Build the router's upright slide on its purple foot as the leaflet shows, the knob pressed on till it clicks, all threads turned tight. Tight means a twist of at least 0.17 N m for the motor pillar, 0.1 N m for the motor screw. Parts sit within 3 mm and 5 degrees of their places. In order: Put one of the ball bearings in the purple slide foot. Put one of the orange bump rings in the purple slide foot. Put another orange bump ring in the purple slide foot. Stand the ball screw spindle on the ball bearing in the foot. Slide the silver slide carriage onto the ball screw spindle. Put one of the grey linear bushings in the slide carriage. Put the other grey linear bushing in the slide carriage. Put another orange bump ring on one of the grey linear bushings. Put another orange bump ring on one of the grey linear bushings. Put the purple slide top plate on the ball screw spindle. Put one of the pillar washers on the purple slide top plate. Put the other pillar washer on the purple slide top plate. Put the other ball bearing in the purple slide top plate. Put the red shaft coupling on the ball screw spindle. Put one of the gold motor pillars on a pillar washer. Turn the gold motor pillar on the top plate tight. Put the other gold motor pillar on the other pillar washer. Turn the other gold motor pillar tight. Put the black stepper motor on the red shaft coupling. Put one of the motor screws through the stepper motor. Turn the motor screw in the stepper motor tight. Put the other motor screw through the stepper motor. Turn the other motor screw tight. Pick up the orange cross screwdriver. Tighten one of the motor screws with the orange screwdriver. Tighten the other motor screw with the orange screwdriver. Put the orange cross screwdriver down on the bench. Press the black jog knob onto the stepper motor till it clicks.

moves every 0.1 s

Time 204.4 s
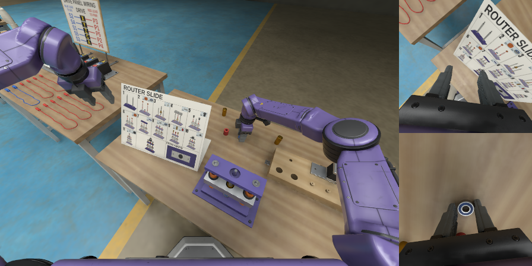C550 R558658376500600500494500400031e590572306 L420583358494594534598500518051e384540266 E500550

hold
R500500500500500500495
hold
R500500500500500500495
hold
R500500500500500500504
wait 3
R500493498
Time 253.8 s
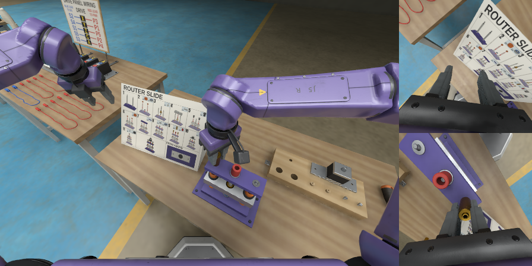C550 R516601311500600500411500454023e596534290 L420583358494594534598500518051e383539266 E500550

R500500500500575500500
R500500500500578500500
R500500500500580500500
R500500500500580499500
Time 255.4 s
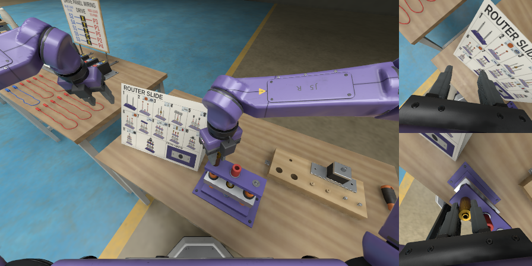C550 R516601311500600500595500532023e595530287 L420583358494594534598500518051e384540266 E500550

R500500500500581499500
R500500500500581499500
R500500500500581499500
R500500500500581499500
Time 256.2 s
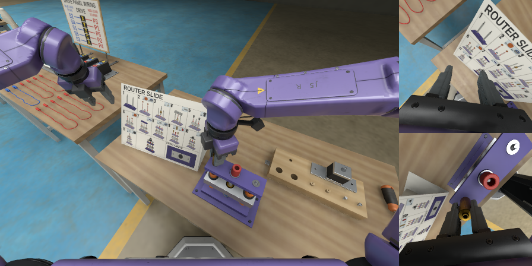C550 R516601311500600500522500403023e593526285 L420583358494594534598500518051e384540266 E500550

R500500500500577499500
R500500500500557500500
R500500500500535500500
hold
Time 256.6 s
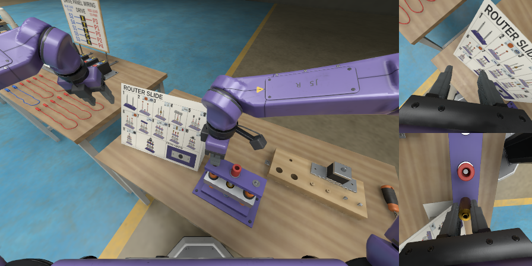C550 R516601311500600500465500406023e592524283 L420583358494594534598500518051e384540266 E500550

hold
hold
hold
R500500500500500500510
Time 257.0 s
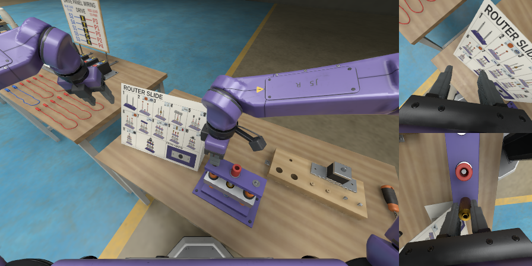C550 R516601311500600500463500407023e591524283 L420583358494594534598500518051e384540266 E500550

R500500500500500500508
hold
hold
R500500500500496500500
R500500500500477500500
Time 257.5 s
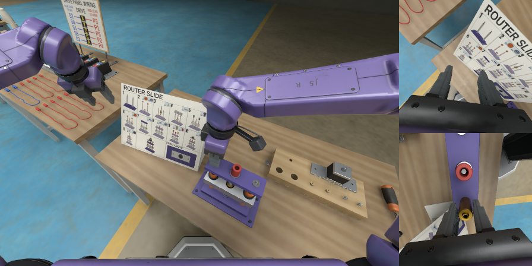C550 R516601311500600500463500407031e591524283 L420583358494594534598500518051e384540266 E500550

R500500500500454500500
R500500500500435500500
R501500500500425500500
R501499500500422500500
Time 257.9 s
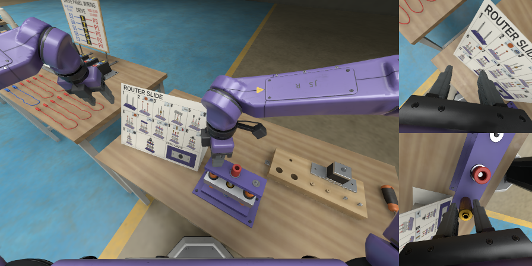C550 R516601311500600500515500401031e592526284 L420583358494594534598500518051e384540266 E500550

R500500500500420500500
R500500500500420500500
R500500500500419500500
R500500500499419500500
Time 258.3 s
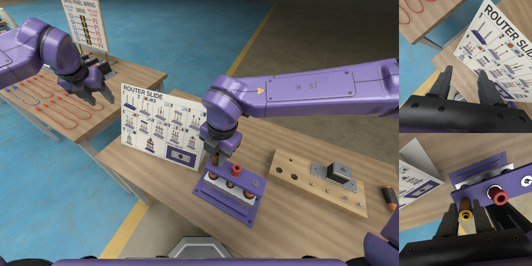C550 R516601311500600500583500444031e593528286 L420583358494594534598500518051e384540266 E500550

R500500500499419500500
R500500500500420500500
R500500500500420501500
R500500500500420501500
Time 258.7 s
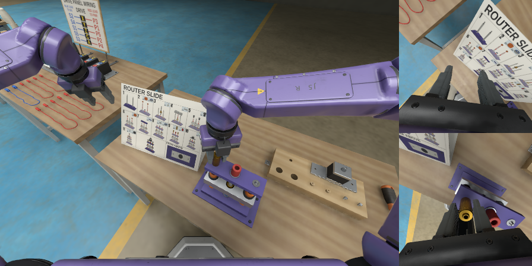C550 R516601311501600500597500524031e594530287 L420583358494594534598500518051e384540266 E500550

R500500500500419500500
R500500499500419500500
R500500499500419500500
R500500500499419500500
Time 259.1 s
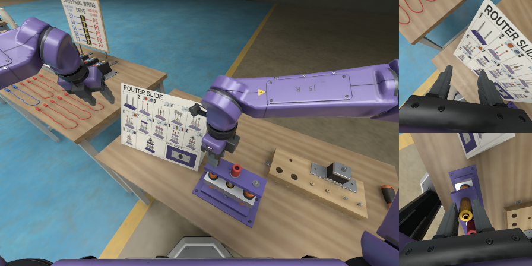C550 R516601311500600500548500588031e595531288 L420583358494594534598500518051e384540266 E500550

R500500500499419500500
R500500500499420500500
R500500500500420500500
R500500500500420501500
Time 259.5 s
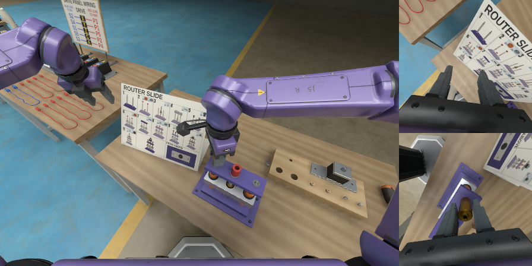C550 R516601311501600500467501595031e595533289 L420583358494594534598500518051e384540266 E500550

R500500500500419501500
R501500500500419500500
R501500500500419500500
R500499500500419500500
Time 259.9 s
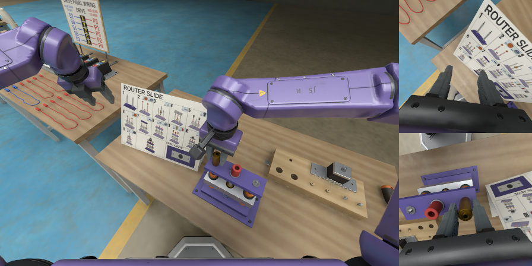C550 R516601311500600500408500539031e596534289 L420583358494594534598500518051e384540266 E500550

R500499500499420500500
R500499500499420500500
R500500500500423500500
R500500500500442500500
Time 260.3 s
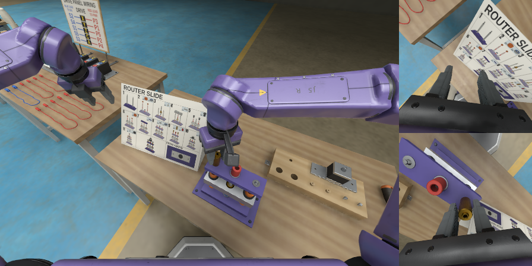C550 R516601311500600500405500468031e596534290 L420583358494594534598500518051e384540266 E500550

hold
hold
R500500500500495500484
hold
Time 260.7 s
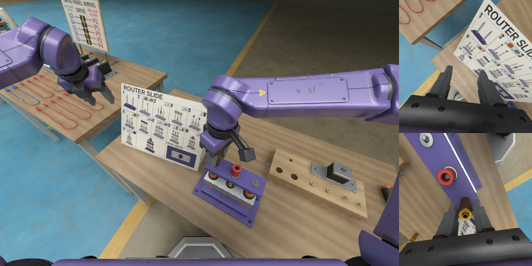C550 R516601311500600500425500434023e596535290 L420583358494594534598500518051e384540266 E500550

hold
hold
R500500500500504500500
R500500500500522500500e499496498
R500500500500543500500
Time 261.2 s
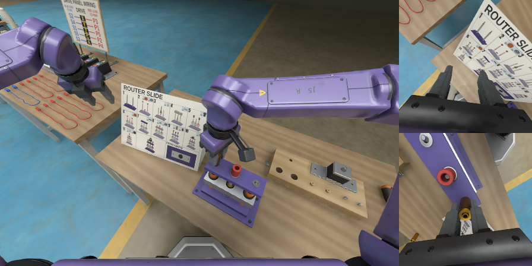C550 R516601311500600500423500437023e596535290 L420583358494594534598500518051e384540266 E500550

R500500500500561500500
R500500499500571500500
R500500499500574500500
R500500499500576499500
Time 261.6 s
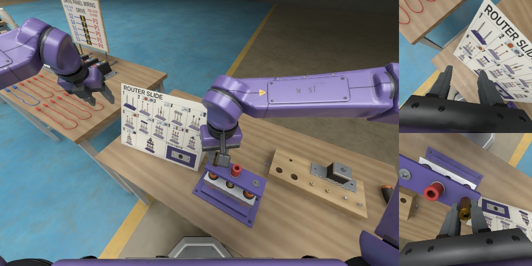C550 R516601311500600500400500497023e596534289 L420583358494594534598500518051e383540266 E500550

R500500499500576499500
R500500499500576499500
R500500499500576499500
R500500500500576499500
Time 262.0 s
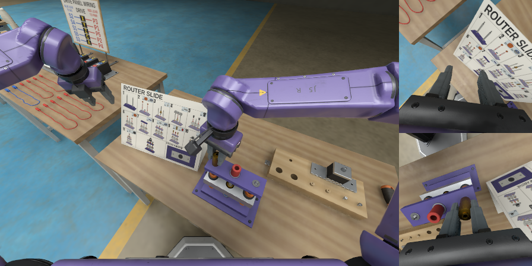C550 R516601311500600500427500569023e596533289 L420583358494594534598500518051e383540266 E500550

R500500500500577499500
R499500500500577499500
R499500500500577499500
R499500500500576499500
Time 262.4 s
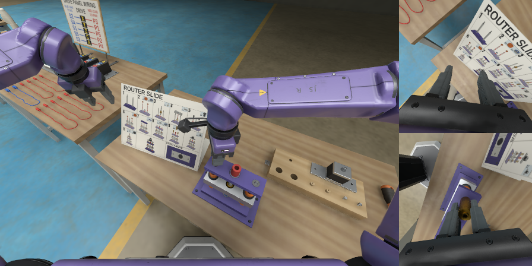C550 R516601311500600500498500600023e595532289 L420583358494594534598500518051e383540266 E500550

R499500500500576499500e497494496
R499500500500573499500
R499500500500555500500
hold
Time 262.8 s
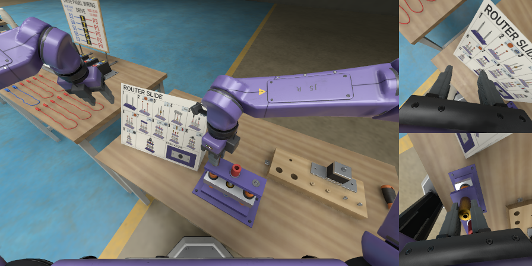C550 R516601311500600500566500575023e595531288 L420583358494594534598500518051e383539266 E500550

hold
R499500500500505500500
hold
hold
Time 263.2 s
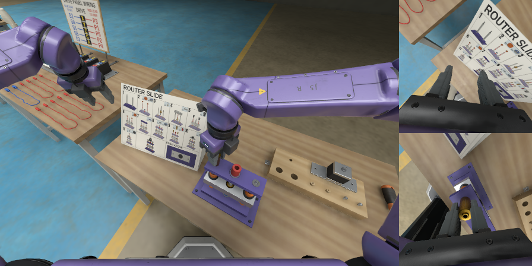C550 R516601311500600500575500566023e595530287 L420583358494594534598500518051e383539266 E500550

hold
R499500500500511500500
R499499500500523500500
R499499500500533500500
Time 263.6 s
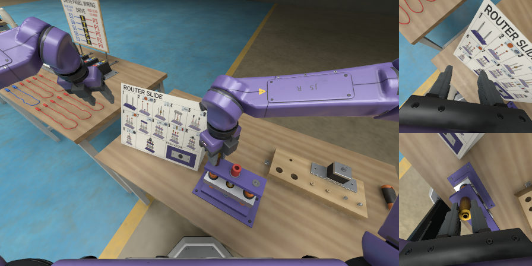C550 R516601311500600500583500556023e595530287 L420583358494594534598500518051e383539266 E500550

R500499501500538500500
R500499501500540500500
R500498500500540500500
R500498500500540500490
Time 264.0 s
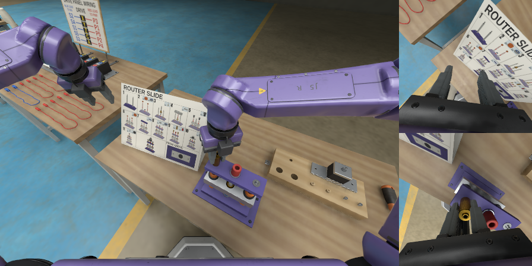C550 R516601311500600500598500519022e595530287 L420583358494594534598500518051e384539266 E500550

R500498500500541500500
R500498500500541500500
R500498500500542500500
R500498500500542499500
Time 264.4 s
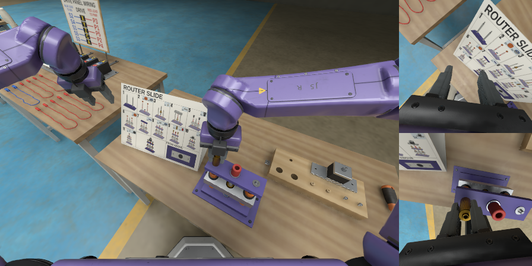C550 R516601311500600500598500479023e594529286 L420583358494594534598500518051e384539266 E500550

R500498499500543499500
R500498499500542499500
R500498499500542499500
R500498500500541499500e497493496
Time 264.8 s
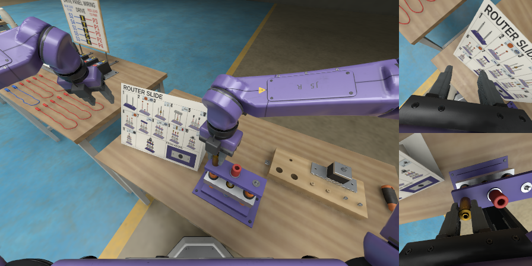C550 R516600311500600500580500440023e594528286 L420583358494594534598500518051e384539266 E500550

R500498500500541499500
R500498500500541499500
R499499500500541499500
R499499500500541499500
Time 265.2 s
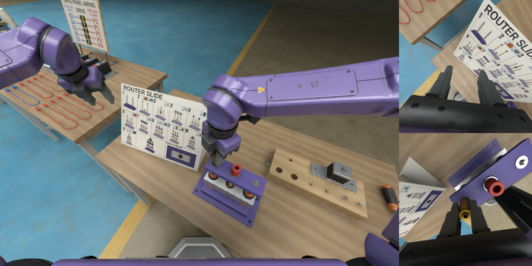C550 R516601311500600500549500413023e593527285 L420583358494594534598500518051e383539266 E500550

R500499500500540500500
R500499500500531500500
hold
hold
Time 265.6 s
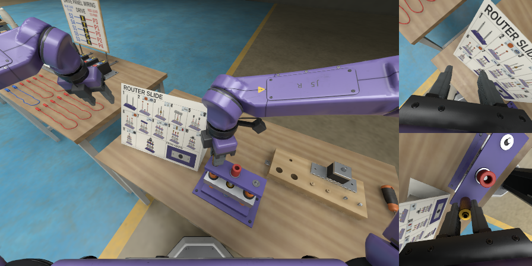C550 R516600311500600500521500402024e593526284 L420583358494594534598500518051e384539266 E500550

hold
hold
hold
R500499500500501500515
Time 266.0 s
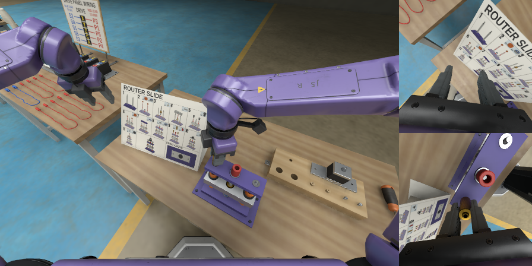C550 R516600311500600500520500402023e593526284 L420583358494594534598500518051e384539266 E500550

hold
hold
hold
R500499500
R500495500
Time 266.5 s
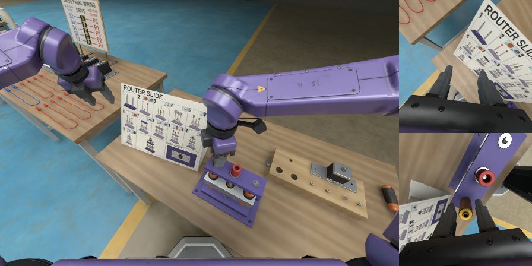C550 R516600311500600500519500402038e593526284 L420583358494594534598500518051e384539266 E500550

R500489500
R500477500
R500467500
R500459500
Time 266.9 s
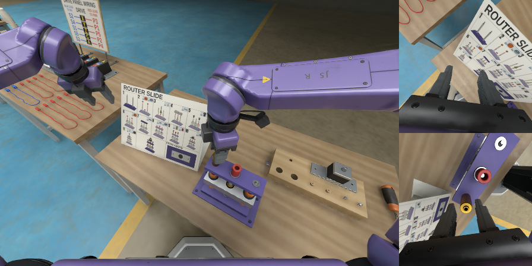C550 R516594311500600500519500402038e593524282 L420583358494594534598500518051e384540266 E500550

R500458499
R500464499
R499473499
R499484500
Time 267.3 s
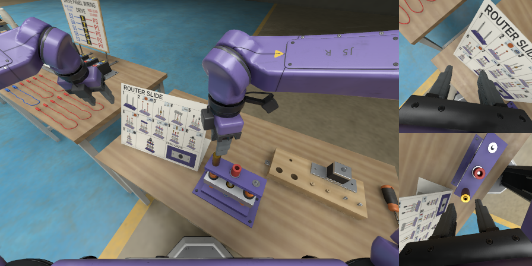C550 R516583311500600500519500402038e593521279 L420583358494594534598500518051e384539266 E500550

R500492500
hold
hold
hold
R500499500
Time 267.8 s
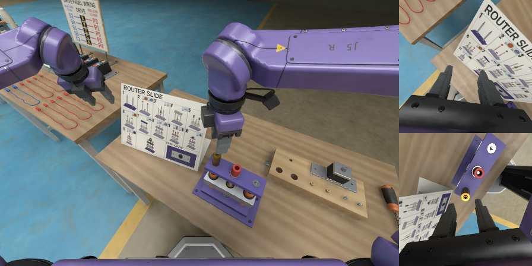C550 R516582311500600500519500402038e593521278 L420583358494594534598500518051e384539266 E500550

R500495500e499494499 L500495500e500495500
R500487500e499485499 L500487500e500487500
R500477500e499477499 L500476500e500477500
R500468499e499471499 L500468500e501471500
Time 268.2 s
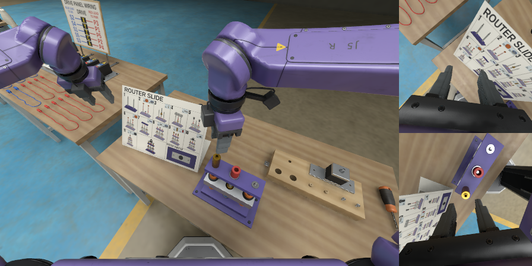C550 R516581311500600500519500402038e593521278 L420583358494594534598500518051e384540266 E500550

R500465499e499469499 L500465499e501468500
R500466500e499469499 L500466500e501468500
R500470500e500470500 L500470500e500470500
R500478500e500474502 L500478500e499474500
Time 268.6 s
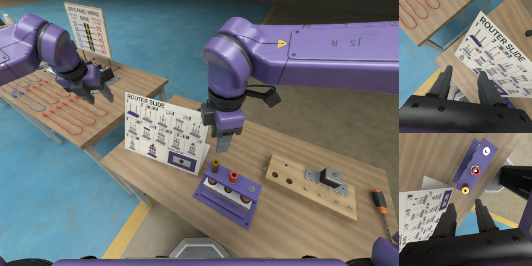C550 R516580311500600500519500402038e592520278 L420582358494594534598500518051e384539266 E500550

hold
hold
hold
hold
hold
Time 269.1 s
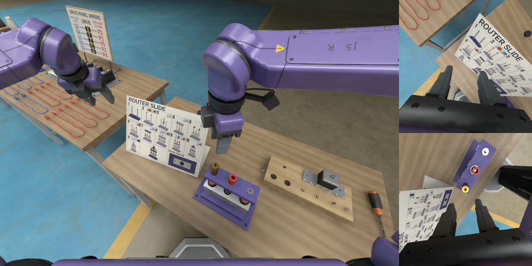C550 R516582311500600500519500402038e592520278 L420583358494594534598500518051e384539266 E500550

B500500502
B500500507
B500500515
B500500525
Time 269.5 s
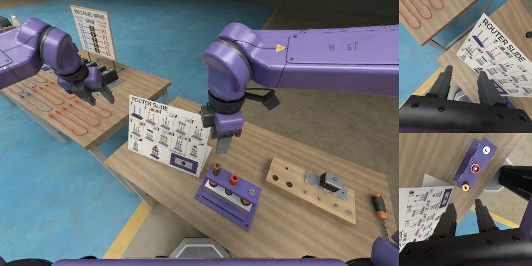C550 R515582311500600500519500402038e593520277 L420583358494594534598500518051e384539267 E500550

R499500500 B500500534
L498500499 B500500543
R499500500 B500500551
R499500500 B500500558
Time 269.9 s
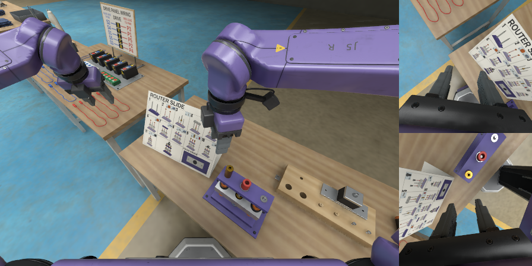C550 R515582311500600500519500402038e594521276 L420583358494594534598500518051e384539268 E500550

R499500500500499500500 B500500565
L499500499 B500500571
B500500576
B500500581
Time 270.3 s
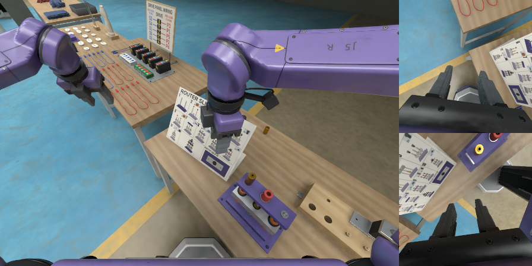C550 R515582311500600500520500402038e594521276 L420583357494594534598500518051e385540269 E500550

B500500585
B500500588
L499499499 B500500589
B500500590
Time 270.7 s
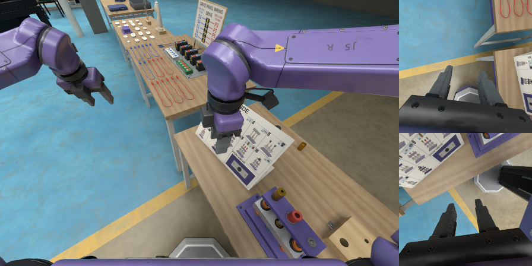C550 R515582311500600500520500402038e594521275 L419583357494594534598500518051e385540269 E500550

B500500590
B500500589
B500500587
B500500585
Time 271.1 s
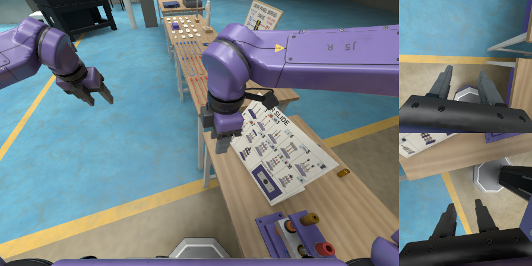C550 R515582311500600500520500402038e592521278 L419583357494594534598500518051e383540265 E500550

B500500581
L501500500 B500500576
B500500570
B499500564
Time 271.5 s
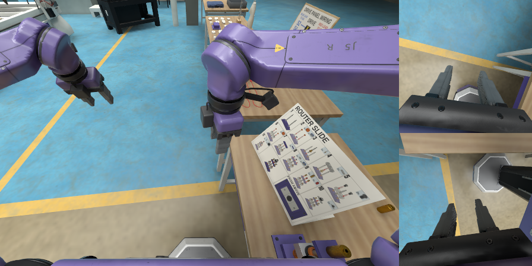C550 R515582311500600500520500402038e594521276 L419583357494594534598500518051e384540268 E500550

B499500557
L502499500 B500500550
B501500542
B500500533
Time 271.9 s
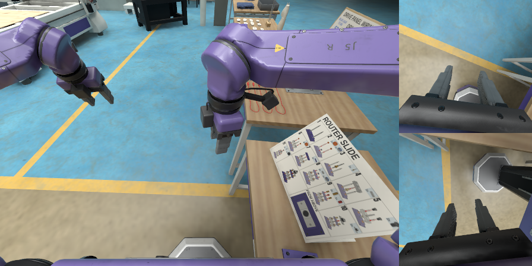C550 R515582311500600500520500402038e593521278 L420583358494594534598500518051e384540267 E500550

B500500524
B500500515
R502499499500501500500 L502499500
B500500497
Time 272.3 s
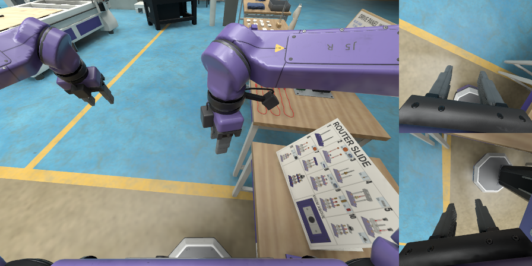C550 R515582311500600500520500402038e592521279 L420583358494594534598500518051e384539266 E500550

B501500490
B503500482
B504500476
L501500501 B505500469
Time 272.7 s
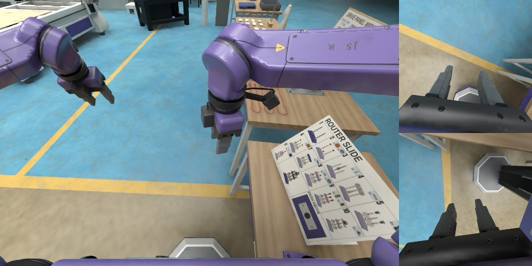C550 R516582311500600500519500402038e592520279 L420583358494594534598500518051e383539264 E500550

B506500463
B507500456
R501500500 L502500501 B508500451
B509500445
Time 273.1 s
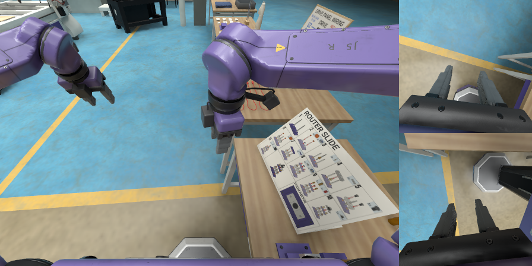C550 R516582311500600500519500402038e592520279 L420583358494594534598500518051e383539263 E500550

B510500440
R501500500 B511500434
B511500430
B512499425
